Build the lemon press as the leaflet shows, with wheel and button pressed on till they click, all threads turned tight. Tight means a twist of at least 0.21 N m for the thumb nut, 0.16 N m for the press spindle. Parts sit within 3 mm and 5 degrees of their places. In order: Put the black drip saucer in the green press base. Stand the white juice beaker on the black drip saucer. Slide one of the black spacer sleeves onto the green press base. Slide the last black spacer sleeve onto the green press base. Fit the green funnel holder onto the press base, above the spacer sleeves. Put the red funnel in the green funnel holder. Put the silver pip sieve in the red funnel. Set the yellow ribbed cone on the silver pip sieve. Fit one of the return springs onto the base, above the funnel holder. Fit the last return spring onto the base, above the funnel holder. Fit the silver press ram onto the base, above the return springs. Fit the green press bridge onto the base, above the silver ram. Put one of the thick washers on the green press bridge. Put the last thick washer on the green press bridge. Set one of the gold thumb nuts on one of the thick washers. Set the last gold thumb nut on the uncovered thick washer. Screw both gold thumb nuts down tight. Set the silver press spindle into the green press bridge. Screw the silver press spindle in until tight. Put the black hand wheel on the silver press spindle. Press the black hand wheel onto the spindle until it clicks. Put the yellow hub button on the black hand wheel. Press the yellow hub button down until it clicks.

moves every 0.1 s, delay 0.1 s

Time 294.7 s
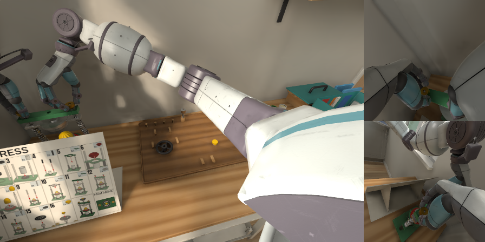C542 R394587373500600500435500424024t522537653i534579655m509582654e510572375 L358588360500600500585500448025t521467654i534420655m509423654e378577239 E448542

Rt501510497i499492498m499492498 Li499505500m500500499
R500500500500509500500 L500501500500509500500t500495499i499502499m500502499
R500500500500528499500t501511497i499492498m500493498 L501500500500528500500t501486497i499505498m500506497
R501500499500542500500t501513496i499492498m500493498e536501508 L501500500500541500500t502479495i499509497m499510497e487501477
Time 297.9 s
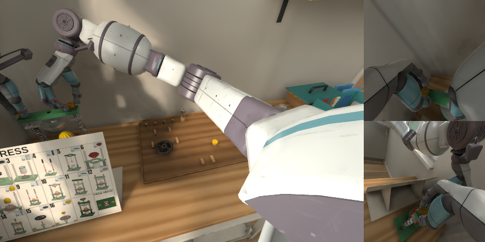C542 R394586373500600501435500424025t521536654i534580655m509583655e510571375 L358587360500600500586500448025t521469653i534423655m509423655e378577240 E448542

Rt501512496i499489498m499493497 Lt500496500i499502500m500503499
Rt502520493i498485496m499489496 Lt501487497i498505498m499506497
R500500500500513500500t502521493e513499504 L501500500500512500500t502479494i498509496m499510495
R500500499500532500500t502518495i498488497m500493498 L502500500500532500500t502478494i498510496m499511495
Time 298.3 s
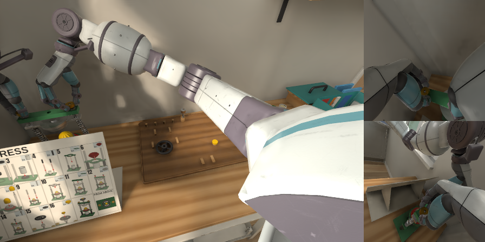C542 R394587372500600500433500426020t521538653i534577655m509579653e510571375 L358588360500600499584500446021t521466653i533425655m509425654e378577240 E448542

R501499498500543500500t502517495i498489497m500494498 L502500500500543500500t502478494i498511496m500511495
R501499499500545501500t503520494i498488497m500493498 L501500500501545499500m500512496
R500500499500544501500t504522493i498488496m500491497e521508501 L501500500501544499500t501479494
R500500499500544501500e507518496 L501500500500544499500
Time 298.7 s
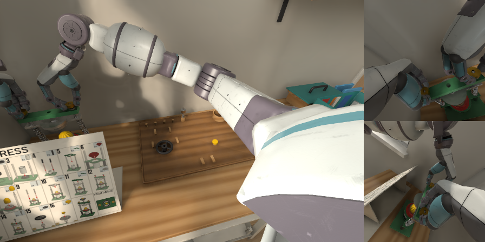C542 R394586372501600500402501479020t520538653i534577655m509579654e523571378 L358588360499600499538499407020t522465652i533425654m509425654e374578232 E448542

R500500499501545500500 L501500500500545499500e498486504
R500500499501546500500t505522493 L501500500500546498500e497474509
R500500499501546500500 L501500499500546498500e499466515
R499499499501545500500t504517495i498491497m499493497 L501500499500544499500t501484496i499508497m499509496
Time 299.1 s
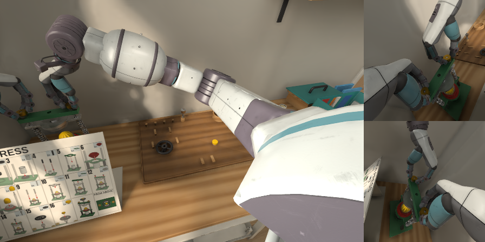C542 R394586372500600500410500545019t520538653i535576655m510580654e524575377 L358588360499600499471499404020t522466653i533425654m509425655e373571233 E448542

R499500499501542500500t501506499i499497499m500497499 L500500500500542499500t500494499i500503499m500503499
R499500499501539499500t500499500i500501500m500501500 L500500500500539500500t500501500i500499500m500499500
R500499499501531499500 L501500500499530500500
R500500499501503499500t500499500 L500500500499502500500i500499500m500499500e501493504
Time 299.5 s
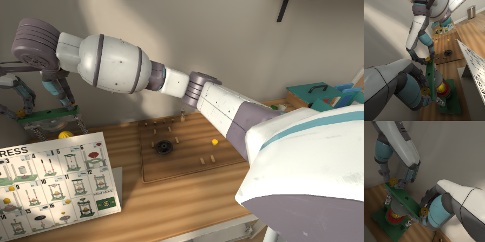C542 R393586372499600500447500585022t519537653i535577655m510581654e512576374 L358588360500600501425501434022t522467653i534424654m509425655e378559247 E448542

R501500500501475499500i500501500m500500499 L500500500499475501500t499500500i500499500m500499500
R502499499500462499500t500497500i500503500m500502500 L500500498499462501500t500501500i500497500m500497500
R502499499500458500500t500494500i500508500m500506501 L501499499500458500500t500505500i500492500m500492500
R502500501499457500500t501495500i499508500m500506501e529492507 L501500500501457500500t500504500m500489499e487528467
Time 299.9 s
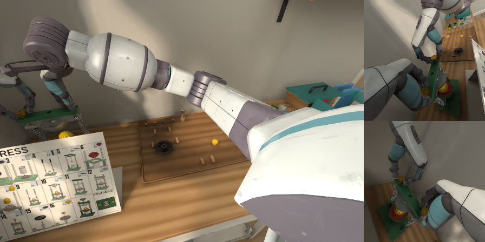C542 R394586371501600501425500566027t520534653i535580655m509583654e516576375 L358587360500600499448499415027t521469653i533422654m509421655e375562241 E448542

R502501502499456500500i499505500 L500502500501456500500t500502500m500493499e500539481
R501500503499455501500i499501500m500501500 L499501500501454500500t500499500m500498500e506537490
R501501502499454501500t501500500m500498500 L499500500501454501500t500498500i500499500
R500499502499455501500 L499498500501455501500t500498500
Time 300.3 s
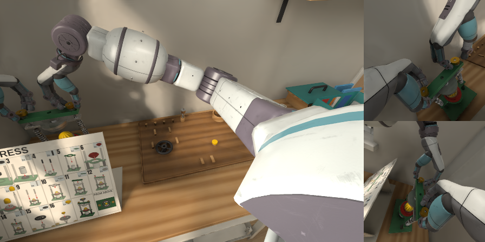C542 R394587372501600501400501505036t521530653i534586655m509588655e525574377 L358588360501600499511499401037t521472653i533415654m509414654e373576232 E448542

R500499502499456500500t501501500i500498500 L499500500500455501500i500501500m500501500
R499500502499454500500t500504500i500494500m500496500 L499500500500453501500t500496500i500504500m500504500
R499500502499452500500t500504500m500494500 L499499501500451502500t500496500m500505500
R499500501499465500500t500504500i500494500m500494500 L499499501500464502500t500496500i500504500m500505500
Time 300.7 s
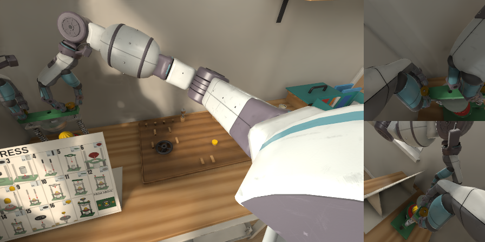C542 R394587372500600501419500441030t521532653i534582655m509584655e517574376 L358588360502600499571498430031t521468653i533417654m509416654e375579235 E448542

R499499500499484500500t500503500i500494500m500494500 Lt500497500i500504500m500505500
Rt500503500i500499499m500497499 Lt500500501i500504500m500505500
Rt500503500m500500499 L501498499500499501500t500501500i500504500m500505500
R501500500500500499500t500504499i499494499m499496499 Li500504500m500501500
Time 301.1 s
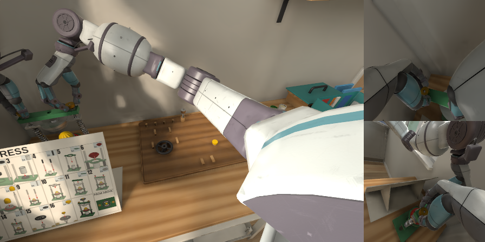C542 R394587372499600500434500424023t521535653i534579655m509579655e509573374 L358588360500600499585499448024t522467654i533422654m509422655e379578240 E448542

Rt502512497i499490499m499492498 Lt500497499i500501500m500501499
Rt502515496i499489498m499490497 Lt501488498i499504499m499505498
R501500500500508500500t502517495i498489497m500490496e509497504 L500500500500508500500t502480495i499507497m499509496
R501501500500527500500t502520494i498489496 L500500500500527500500i499508497m499509496
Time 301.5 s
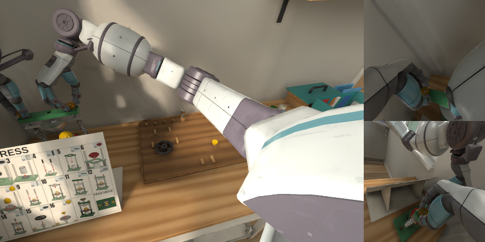C542 R394587372500600500434500425020t521537653i534576655m509577654e509573374 L358588360500600499585500447020t522464653i533424654m509423654e379578240 E448542

R502501500501542500500t503521493m500490495 L501500500500542500500i499506498m500508497e486501476
R502500500500547500500t503521493i498489496 L500499500500547500500t501481495i499507498m500509497
R501500499500547501500m499489495e525508502 L500499500501547499500t501479494i498509497m500510496
R501500499500546501500 L500500501501546499500
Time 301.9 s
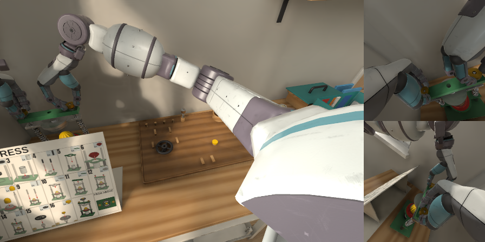C542 R394587372501600500403501476019t521538652i534577655m509578654e521573377 L358588360499600498540499408019t522463653i534424654m509424654e374578233 E448542

R501500499500545501500 L500500501501546499500t501479493e498489504
R500500499501545500500 L501500501500546499500t501478493e496473508
R500500499501545500500 L501499501500545499500e499466514
R500500498501544500500t502517495i498489497m500490497 L500499500500543499500t501482495i499507498m500509497
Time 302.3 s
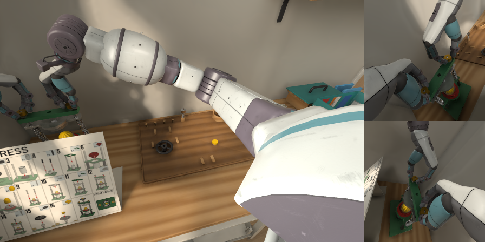C542 R394586372500600500409500542018t522538652i534577655m509578654e524574377 L358588360499600499473498404018t522463653i533425654m509424654e373572233 E448542

R500500499501541500500t501507498i499496499m500496499 L500499501500541498500t500492498i500503499m500504499
R500500499501539499500t500499500i500500499m500500499 L501499501500539499500t500501500i500501500m500500499
R499500499500535499500i500501500m500501500 L501499501500535500500i499500500m500499500
R499500499501511499500 L501499501499511500500t499500500i499499500
